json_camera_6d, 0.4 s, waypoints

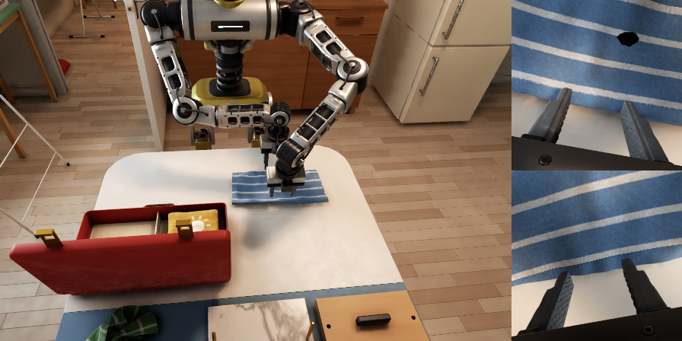R 68 -18 1184, -3 74 67, -99 5 -10, 54. L 82 70 1090, -6 55 83, 99 -4 10, 54. Base. Camera 841, 3 -73 -68
{"right": {"position": [0.068, -0.018, 1.184], "rotation": [0.112, 0.673, -0.731, -0.993, 0.051, -0.105], "gripper": 0.054}, "left": {"position": [0.082, 0.070, 1.090], "rotation": [-0.090, -0.832, 0.548, 0.994, -0.044, 0.096], "gripper": 0.054}, "base": [0.000, 0.000, 0.000]}

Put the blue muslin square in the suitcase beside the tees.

{"right": {"position": [0.067, 0.004, 1.205], "rotation": [0.113, 0.671, -0.733, -0.993, 0.053, -0.104], "gripper": 0.054}, "left": {"position": [0.082, 0.091, 1.112], "rotation": [-0.099, -0.830, 0.548, 0.993, -0.051, 0.102], "gripper": 0.054}, "base": [0.000, 0.000, 0.000]}
